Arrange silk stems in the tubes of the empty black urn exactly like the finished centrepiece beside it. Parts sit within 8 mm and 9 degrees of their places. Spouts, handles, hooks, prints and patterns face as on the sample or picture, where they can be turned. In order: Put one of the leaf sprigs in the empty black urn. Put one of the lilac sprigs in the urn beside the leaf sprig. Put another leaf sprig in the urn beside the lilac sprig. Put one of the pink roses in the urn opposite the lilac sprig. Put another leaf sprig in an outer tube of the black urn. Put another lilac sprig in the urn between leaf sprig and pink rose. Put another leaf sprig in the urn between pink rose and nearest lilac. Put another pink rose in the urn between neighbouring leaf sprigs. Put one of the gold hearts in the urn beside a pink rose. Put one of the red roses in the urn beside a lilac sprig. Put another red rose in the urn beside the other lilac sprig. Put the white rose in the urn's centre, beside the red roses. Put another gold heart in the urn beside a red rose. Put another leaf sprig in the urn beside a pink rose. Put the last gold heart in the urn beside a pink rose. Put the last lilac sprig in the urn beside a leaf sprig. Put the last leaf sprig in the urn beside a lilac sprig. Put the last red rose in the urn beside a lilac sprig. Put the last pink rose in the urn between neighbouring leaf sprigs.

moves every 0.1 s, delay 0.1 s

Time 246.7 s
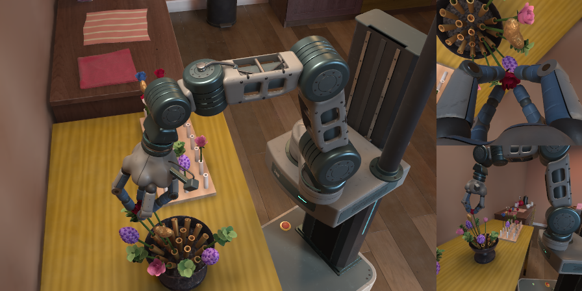C545 R462690388473595487405472490026t500478657i524500657m500523657r476500657e549623417

R499508500500500498500i489502495r510502495
R500504500i489502495r510502496
R500502500t500504498i489502495r510502496
Ri489502495m501489495r510502496
Ri489502495m501489495r510502496
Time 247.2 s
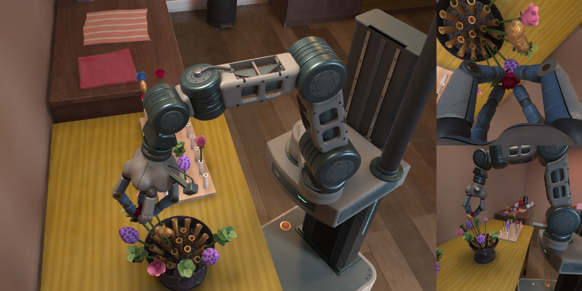C545 R462692388475596487404473490028t500477657i525500657m500524657r476500657e548623417

Ri489502495r510502496
R500500500t500502499i494501498m500495498r505501498
Rt500501500i501500500m500501500r501500500
R500499500t500498500i502500500m500502500r498500500
R500498500t500496500i504500500m500504500r496500500
R501494501t500488500i510500500m500511500r489500500
R503487502t500484500i514500500m500516500r484500500
R505482506m500512500r488500500
R505480513500501500500t500494500
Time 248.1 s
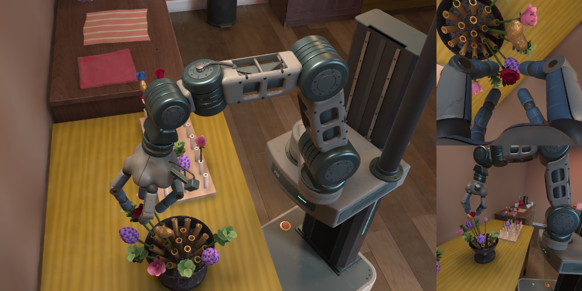C545 R464687389474596487404473490058t500461657i538500657m500538657r462500657e549622418

R504480525501502500500t500498501
R504481538501504500500
R504482547500506499500
R504483552501509499500
R503484553501511499500
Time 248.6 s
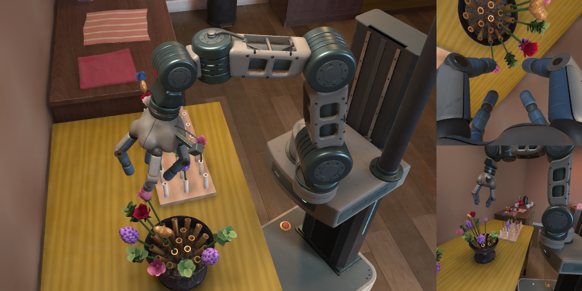C545 R466677409474596491404473498062t500459658i540500657m500540657r460500657e554620422

R503485553502511500500
R502486554502511500500
R501488554502511500500
R500490554501512500500
R499492555501512500500
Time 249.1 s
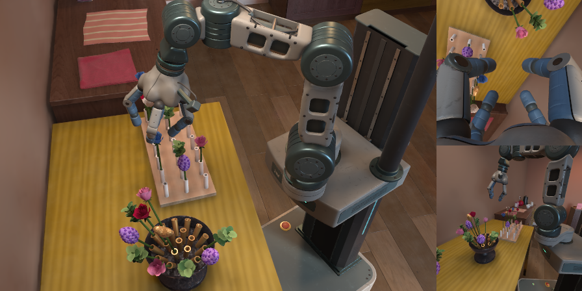C545 R467670437472596498405473517062t500459658i540500657m500540657r459500657e554620425

R497494556501512500500
R496497555502511501500
R494501555502511501500
R492504554501512501500
R489509554501512501500
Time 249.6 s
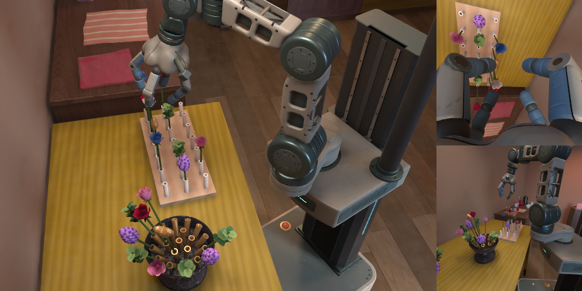C545 R465670466471596506411471536062t500459658i540500657m500540657r459500657e545620431

R488514552501511502500
R487518549501511502500
R486522548501512502500
R484528545503512502500
R484534539504511502500
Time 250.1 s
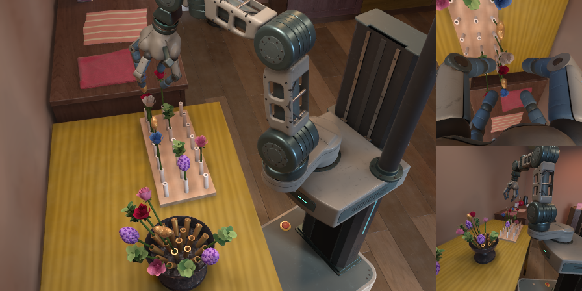C545 R458680492471595513421468553062t500459658i540500657m500540657r459500657e534621440

R487537528505509502500
R492538515506506501500
R496535504505503501500
R498529498504502500500
R498520498502501500500
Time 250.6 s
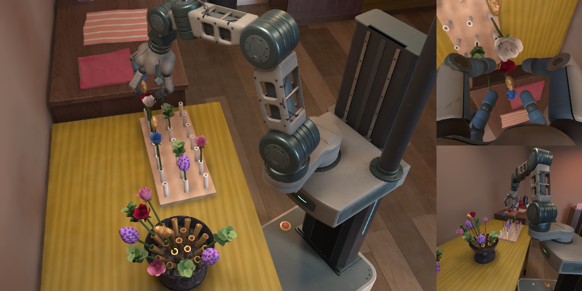C545 R454698501471593523428463558062t500459658i540500657m500540657r459500657e529623443

R499509498
hold
hold
hold
R497509502t500506500i494500500m500495500r505500500
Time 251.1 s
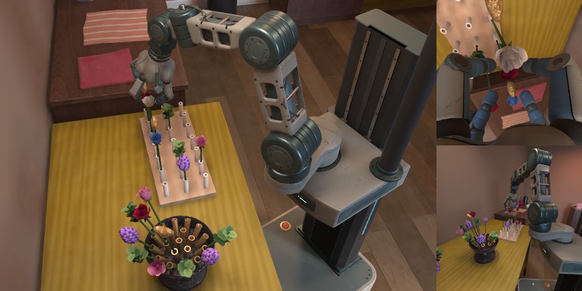C545 R454701500471593524428463558062t500459658i540500657m500540657r459500657e529624443

R495518504t500513500i488500500m500489500r511500500
R494520505t500513500i488500500m500489500r511500500
R495514504t500513499i488500500m500489500r511500500
R498508502t500506499i490500500m500489500r511500500
R499504501t500505500i495500500m500496500r504500500
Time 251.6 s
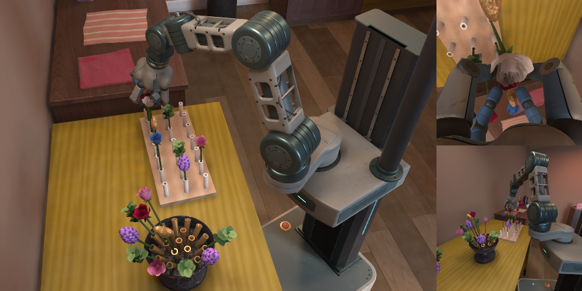C545 R451708502471593524428463558031t500477657i525500658m500526657r474500657e525625446

Rt500501500m500501500
Rt500503498i494500497m500495497r505500497
Rt500506497i488500495m500488495r512500495
Rt500508496i485500493m500484493r515500493
hold
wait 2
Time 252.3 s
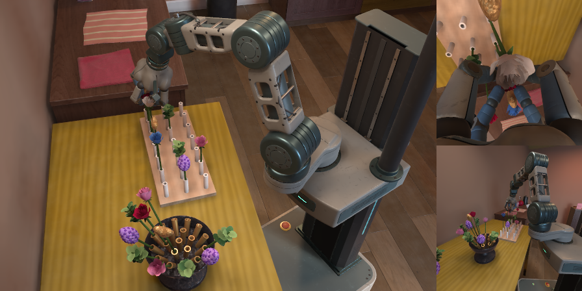C545 R451708502471593524428462558027t500479656i522500657m500525657r475500657e525625446

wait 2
R500499500
R500493500
R500484500
R500472500
R500464500
R500458500
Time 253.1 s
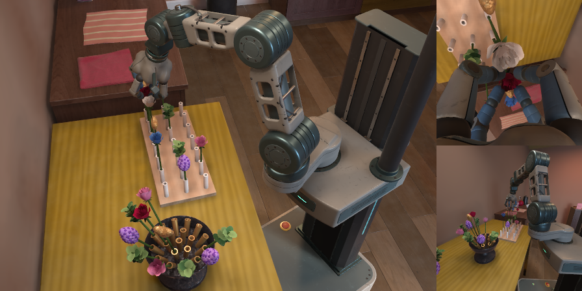C545 R451698502471593524428462558027t500479656i522500657m500525657r475500657e527624444

R501455499500499500500e505502496
R504451497501497500500
R510449493502495500500
R521454488502493500500
R532463482503492500500
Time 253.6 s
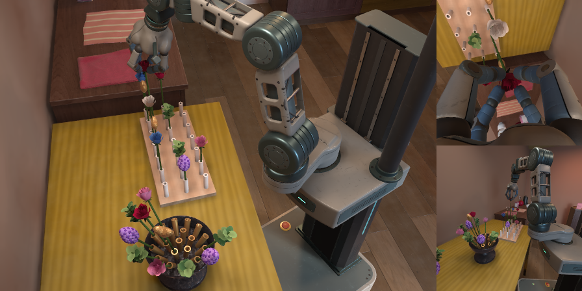C545 R456673499469592524424461552027t500479656i522500657m500524657r476500657e533622440

R538472473504491500500
R539479465504490499500i486501493m499486494r514501494
R535485459504491499500i486501493m499486494r514501494e544495469
R530489454503491499500i486501493m499486494r514501494
R524492449503491500500i486502493m499486494r514502494
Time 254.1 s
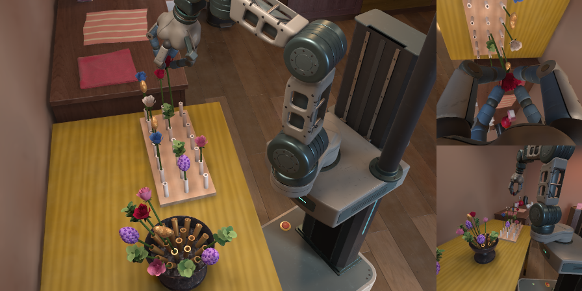C545 R474662480465590525417458536027t500479656i522500657m500524657r475500657e555620425

R518495448503491499500i486502493m499486494r514502494
R514497446503491499500i486502493m499486494r514502494
R513498444503491500500i487502494m499486494r514502494
R511499444503490500500i487502494m499486494r514502494
R510500445502491500500i486502494m499486494r514502494
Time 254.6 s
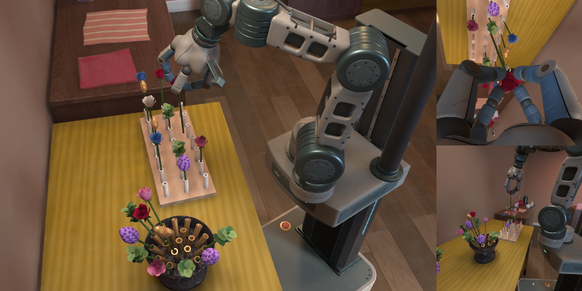C545 R482660452460589523412455519027t500479656i522500657m500524657r475500657e573620422

R508501445502491500500i486502493m499486494r514502494
R509502445501491500500i486502493m499486494r514502494
R509504445501490501500i486502493m499486494r514502494
R509505445501491501500i486502494m499486494r514502494
R509507445501491501500i486502494m499486494r514502494
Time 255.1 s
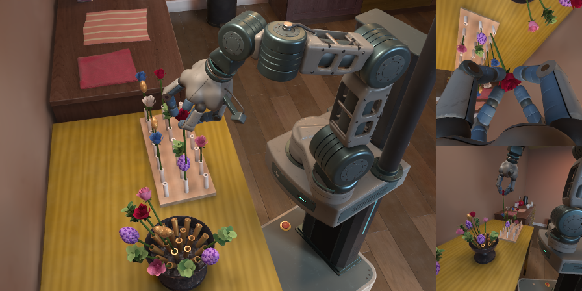C545 R486662423455587519411454502027t500479656i522500657m500524657r475500657e578620423

R509509445501490501500i486502494m499486494r514502494
R510512447501490501500i486502493m499486494r514502494
R511513447501491502500i486502493m499486494r514502494
R511516447501491502500i486502493m499486494r514502494
R511518449501492501500i486502494m499486494r514502494
